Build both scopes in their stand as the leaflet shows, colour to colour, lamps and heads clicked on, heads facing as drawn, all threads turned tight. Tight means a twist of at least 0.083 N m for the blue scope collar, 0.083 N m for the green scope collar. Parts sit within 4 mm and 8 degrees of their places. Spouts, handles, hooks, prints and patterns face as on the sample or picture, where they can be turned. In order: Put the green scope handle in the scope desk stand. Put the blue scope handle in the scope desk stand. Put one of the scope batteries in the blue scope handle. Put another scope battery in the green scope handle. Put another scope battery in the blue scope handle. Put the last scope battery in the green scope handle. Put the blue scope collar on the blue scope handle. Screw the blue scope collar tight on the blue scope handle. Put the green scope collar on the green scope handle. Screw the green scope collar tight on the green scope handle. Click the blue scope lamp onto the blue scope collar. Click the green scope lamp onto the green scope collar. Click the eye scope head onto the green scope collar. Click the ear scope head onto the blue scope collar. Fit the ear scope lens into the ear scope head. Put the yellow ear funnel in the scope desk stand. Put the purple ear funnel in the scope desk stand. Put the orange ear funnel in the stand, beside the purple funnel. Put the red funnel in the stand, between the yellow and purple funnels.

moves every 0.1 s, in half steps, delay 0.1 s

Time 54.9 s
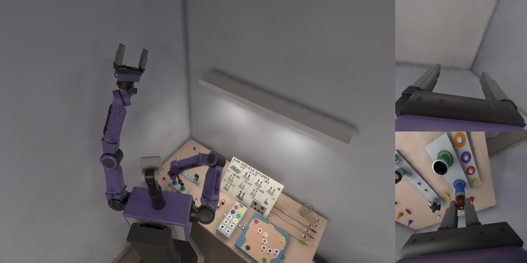C547 R454867471482596523421500439020e526763435 L440604453537412531564548560094e393728413

R502512499e500512504
R502512499
R502510499
hold
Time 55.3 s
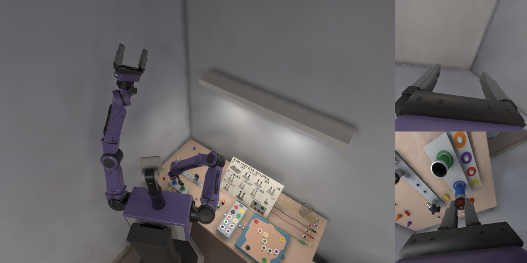C547 R454869471482596523421500439020e525764436 L440604453537412531564548560094e394728413

hold
hold
hold
R499500498499500498516
hold
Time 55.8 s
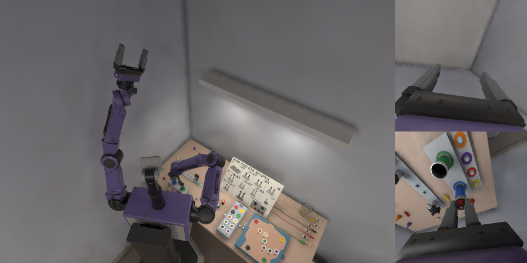C547 R454870471482596523421500439020e525765436 L440604453537412531564548560094e394728413

hold
hold
hold
hold
R500478500
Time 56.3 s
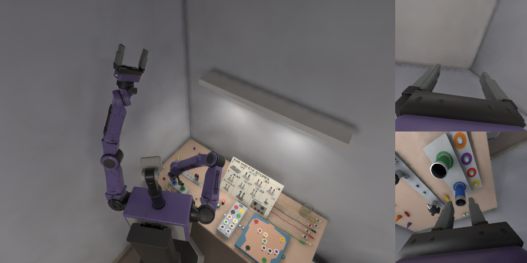C547 R454870471483596523421500439036e525765436 L440604453537412531564548560094e394728413

R505456497
R535450481497500499500
R571460463494500497500e570472461
R601488447489500492500e584484458
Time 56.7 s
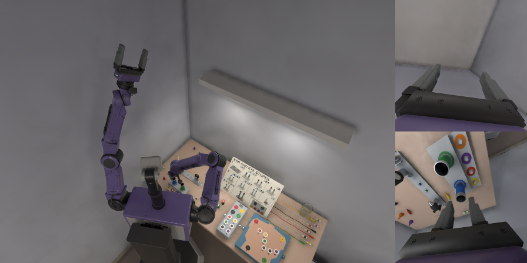C547 R455865470483596523421500439036e527762434 L440604453537412531564548560094e394728413

R617512438486500491500e589494458
R624530435486500491500e586502457
R625538432488500490500e584506453
R625540432487500489500e582510450
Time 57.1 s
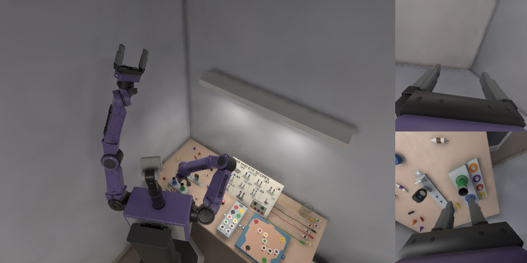C547 R473865461486598517421500439036e541760427 L440604453537412531564548560094e394728412

R626542431487500489500
R626540431485500490500
R626542431485500490500e577518437
R626542431487500489500e575522431
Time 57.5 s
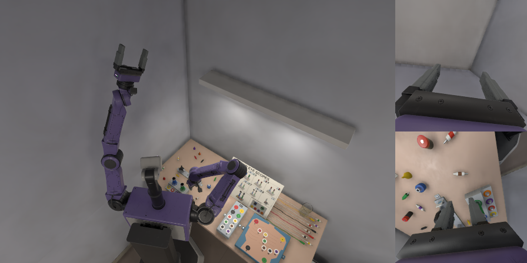C547 R495872449492599510421500439036e558762415 L440604453537412531564548560094e394728412

R625542432487500489500e572524426
R614540438488500490500e560524430
R597538444489500492500e548522441
R570536461492500493500e531520464
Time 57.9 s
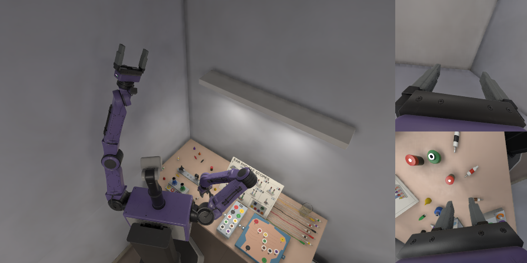C547 R513878440497600504421500439036e567765406 L440604453537412531564548560094e394728412

R545532474
R523524488
hold
R504506498499500498500
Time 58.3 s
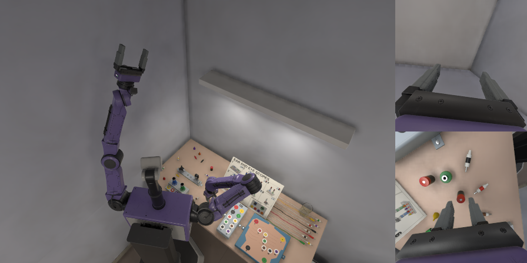C547 R522883435499600500421499439036e571768401 L440604453537412531564548560094e394728412

hold
hold
hold
hold
R499514498
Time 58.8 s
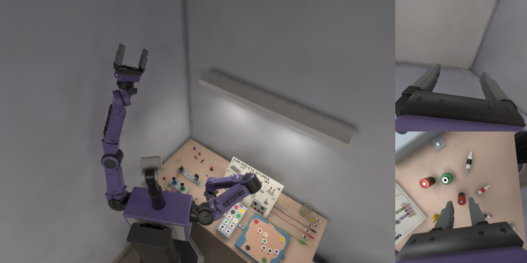C547 R522884435500600500421500439036e571769402 L440604453537412531564548560094e394728412

R498528496
R498532496
R499528498
hold
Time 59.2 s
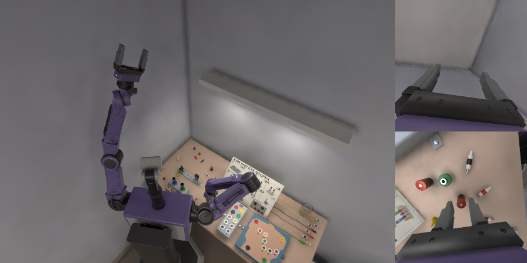C547 R522888434500600500421500439036e571770404 L440604453537412531564548560094e394728412

hold
hold
hold
hold
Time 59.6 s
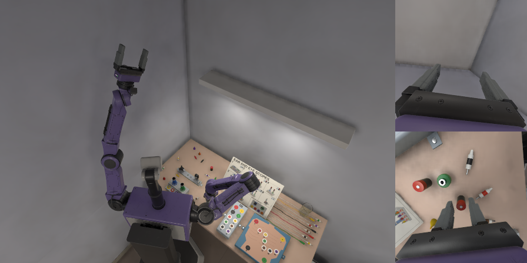C547 R522889434500600500421500439036e570771406 L440604453537412531564548560094e394728412

hold
R500500500500500500464
hold
hold
hold
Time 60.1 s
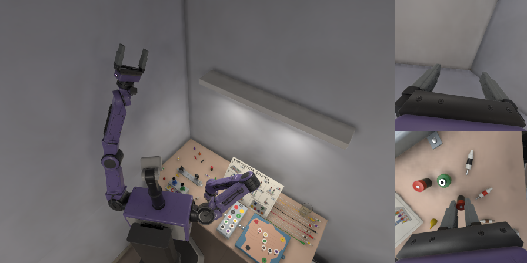C547 R522889434500600500421500439020e570771406 L440604453537412531564548560094e394728412

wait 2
R496482502
R489462506e498478488
R462444518e480466506
R433436531e460462532
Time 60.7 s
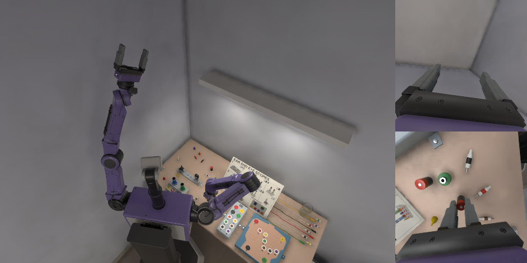C547 R521886435500600500421500439020e570770405 L440604453537412531564548560094e394728412

R409438541e441460556 Le501500497
R396442548e430464564
R391446551e425468564
R390448549e423474561
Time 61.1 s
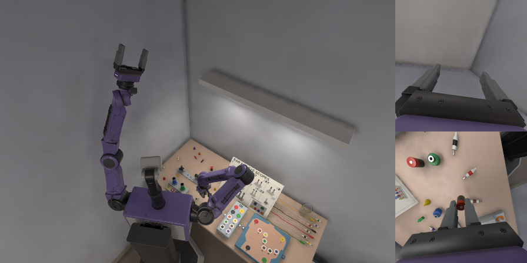C547 R507876442501600500421500439020e562763412 L440604453537412531564548560094e393728413

R390448549e422478554 Le503500496
R388448550e422482550
R389448552e421484544
R391450551e422488541
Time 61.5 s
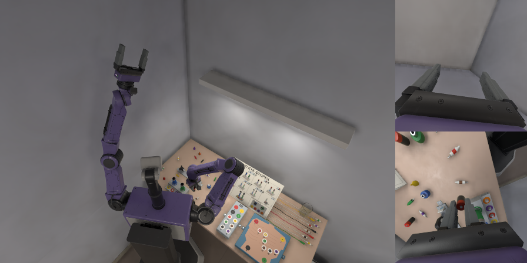C547 R488866451501600500421500439020e546758423 L440604453537412531564548560094e393728413

R400456546e428494536
R412464539e437498531
R436482529
R459500517
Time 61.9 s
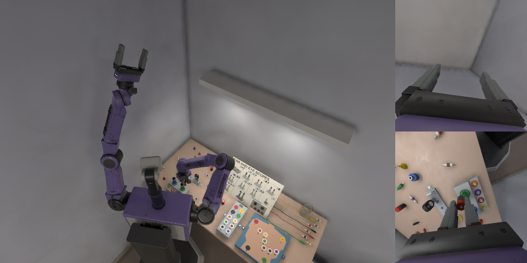C547 R474861457500600500421500439020e537757427 L440604453537412531564548560094e394728413

R480508508
hold
hold
hold
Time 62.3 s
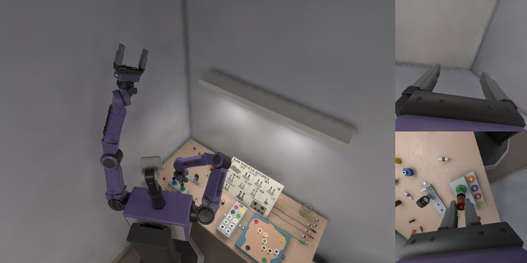C547 R470861459500600500421500439020e533758430 L440604453537412531564548560094e393728413

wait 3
R500502500
R502506499
R502510499
R502512499
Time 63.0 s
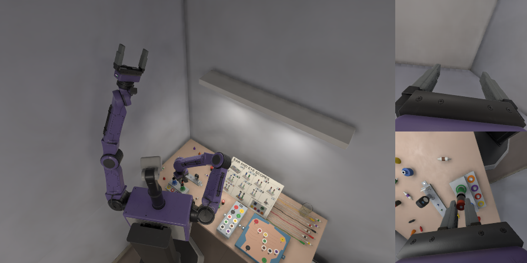C547 R470862459500600500421500439020e533758430 L440604453537412531564548560094e393728413

R500514500
R500514500
R500514500
R500514500
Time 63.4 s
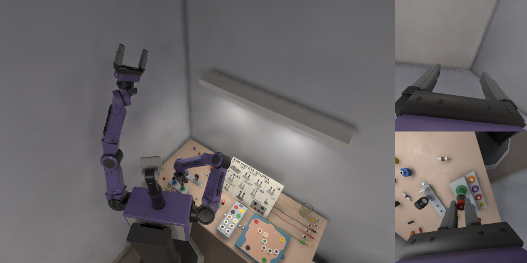C547 R470864459500600500421500439020e532759431 L440604453537412531564548560094e393728413

R500514500
R500514500
R500514500
R500514500
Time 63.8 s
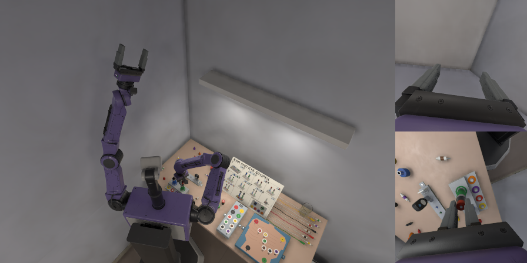C547 R470867459500600500421500439020e531761432 L440604453537412531564548560094e393728413

R499514498
R499514498
R502514499
R502514499e501512506
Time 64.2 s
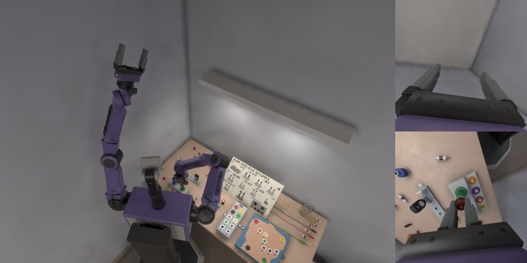C547 R470869459500600500421500439020e530761433 L440604453537412531564548560094e393728413

R500512500
hold
hold
R500500500
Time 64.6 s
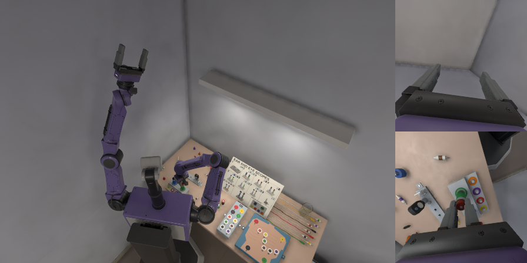C547 R470871459500600500421500439020e530763433 L440604453537412531564548560094e394728413

hold
hold
R500500500500500500516
hold
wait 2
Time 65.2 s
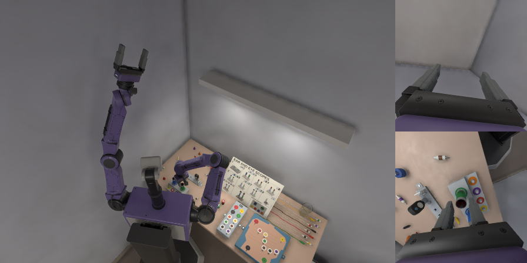C547 R470871459500600500421500439036e530763433 L440604453537412531564548560094e394728413

hold
hold
R508484507
R520472517
